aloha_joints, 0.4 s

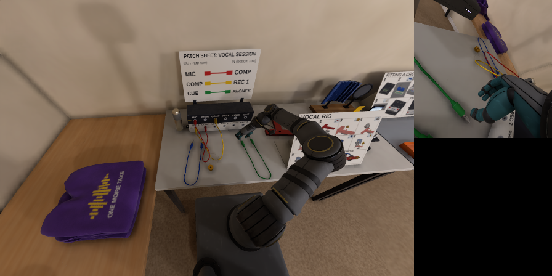R joints 63 63 59 82 -15 68 -116, 491 -99 68, 17 2 -98, -18 98 -1, 28, tips 13 19 104, 18 60 105, 4 60 105. Torso joints 575. Base. Head -5 52. Camera 14 151 700, 61 -5 -79, -9 -100 0
[1.096, 1.098, 1.032, 1.435, -0.267, 1.181, -2.016, 0.35, 0.013, 0.019, 0.104, 0.018, 0.060, 0.105, 0.004, 0.060, 0.105, 0.575, 0.000, 0.000, 0.000, -0.085, 0.909]

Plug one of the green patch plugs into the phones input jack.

[1.067, 1.162, 0.985, 1.366, -0.285, 1.216, -2.041, 0.35, 0.013, 0.019, 0.104, 0.018, 0.060, 0.105, 0.004, 0.060, 0.105, 0.575, 0.000, 0.000, 0.000, -0.085, 0.909]
